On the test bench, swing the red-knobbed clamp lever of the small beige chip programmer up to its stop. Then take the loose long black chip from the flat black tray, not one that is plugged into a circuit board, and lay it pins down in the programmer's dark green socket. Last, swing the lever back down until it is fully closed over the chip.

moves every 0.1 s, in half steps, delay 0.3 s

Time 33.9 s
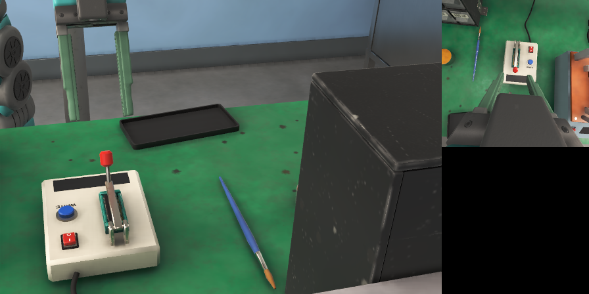C531 R469587418513587452404500474049e417550487

hold
hold
hold
hold
hold
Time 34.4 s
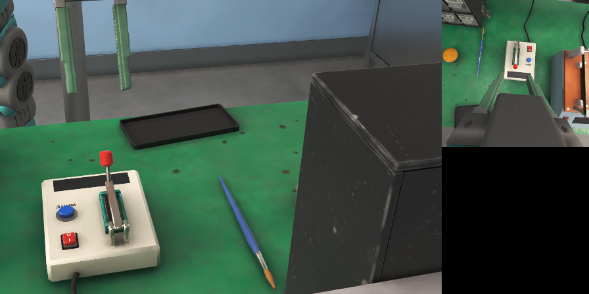C531 R469584419513587452404500474049e418549488

R497498499
hold
hold
hold
hold
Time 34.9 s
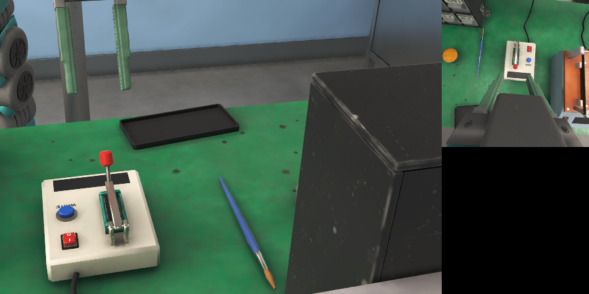C531 R468584419513587452403500474049e418549488

hold
hold
hold
hold
hold
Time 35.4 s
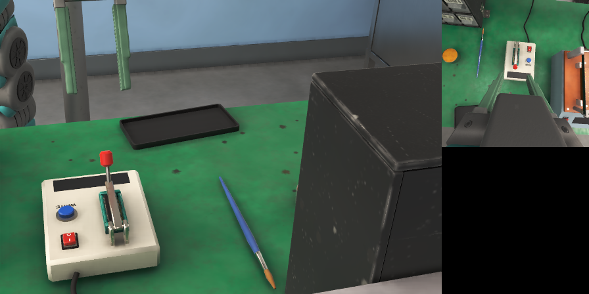C531 R468584419513587452403500474049e418549488

done
